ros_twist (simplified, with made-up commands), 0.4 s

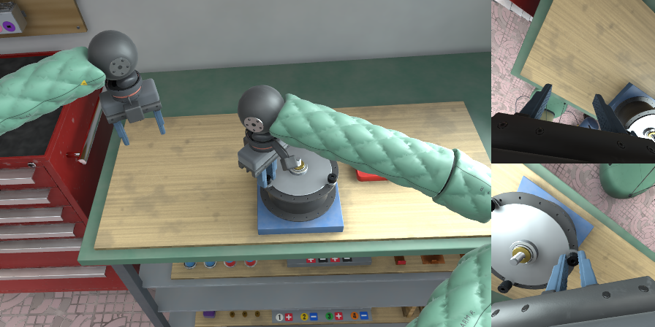R 642 -258 159, 0 0 -100, -65 76 0, 18. L 740 -3 249, 0 0 -100, 23 -97 0, 70. Camera 57 -214 930, 64 0 -77, -10 -99 -8

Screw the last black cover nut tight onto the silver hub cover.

right_twist: {linear: {x: 0.000, y: 0.001, z: -0.004}, angular: {x: 0.00, y: 0.00, z: -0.25}}
right_gripper: {position: 0.000}
left_twist: {linear: {x: 0.000, y: 0.000, z: 0.000}, angular: {x: 0.00, y: 0.00, z: 0.00}}
left_gripper: {position: 0.070}
